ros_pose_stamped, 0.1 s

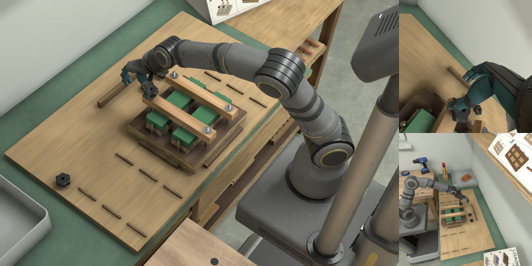R 576 94 143, 0 -1 -100, 100 -3 0, 60, tips 16 -2 104, 17 71 105, 3 71 105. Base. Camera -166 926 1326, 34 -53 -78, -80 -60 6
pose: {position: {x: 0.5762, y: 0.0938, z: 0.1435}, orientation: {x: 0.718, y: 0.697, z: -0.003, w: 0.001}}
gripper: {position: 0.0600}
thumb: {thumb_x: 0.0161, thumb_y: -0.0018, thumb_z: 0.1041}
index: {index_x: 0.0173, index_y: 0.0707, index_z: 0.1050}
middle: {middle_x: 0.0033, middle_y: 0.0709, middle_z: 0.1051}
base: {forward: 0.0000, left: 0.0000, turn_left: 0.000}

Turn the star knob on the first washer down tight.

pose: {position: {x: 0.5883, y: 0.0769, z: 0.1432}, orientation: {x: 0.690, y: 0.724, z: -0.003, w: 0.002}}
gripper: {position: 0.0499}
thumb: {thumb_x: 0.0160, thumb_y: 0.0092, thumb_z: 0.1041}
index: {index_x: 0.0173, index_y: 0.0705, index_z: 0.1050}
middle: {middle_x: 0.0033, middle_y: 0.0713, middle_z: 0.1055}
base: {forward: 0.0002, left: 0.0000, turn_left: 0.000}
